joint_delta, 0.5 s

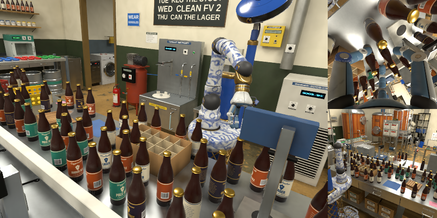R joints -38 -4 5 115 -8 46 17, 391 275 274, 37 20 -91, 78 46 42, 56, tips 0 -36 146, 31 18 147, -31 18 147. Torso joints 585. Base. Camera 1250 480 632, -77 -54 -34, -59 80 5

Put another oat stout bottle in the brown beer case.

R492509513494492498526501t500500500i500500500m500500500 B500500500
